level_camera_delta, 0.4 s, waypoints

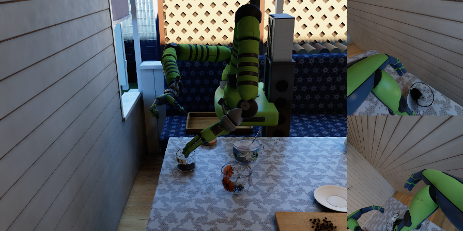R -37 545 1382, 33 31 -89, -92 -9 -37, 112, tips 15 -22 143, 23 104 144, 6 104 144. L 59 611 1176, -44 78 44, 70 0 71, 106, tips 15 20 143, 23 -101 144, 6 -102 144. Camera 724, -2 37 93, 100 5 0

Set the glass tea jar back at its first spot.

R500500499500500500501t500500500i500500500m500501500 L497502503499502500501t500500500i500500500m500500500
